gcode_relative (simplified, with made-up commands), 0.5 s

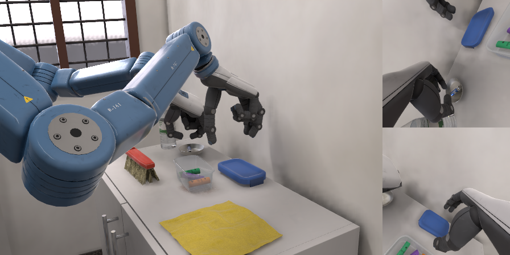R 781 -319 130, 0 0 -100, 99 -11 0, 98, tips 21 7 177, 34 126 178, 9 126 178, -14 57 94, -31 55 85. L 791 -64 53, 10 33 -94, -89 44 6, 8, tips 24 -46 154, 25 -88 157, 8 -62 105, -14 -57 94, -31 -55 85. Camera 197 -1049 417, 51 82 -27, 84 -54 -6

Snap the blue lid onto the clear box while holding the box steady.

T2 G91 G1 X-23.0 Y-11.1 Z29.7 A-7.7 B2.2 C4.2 S7.2
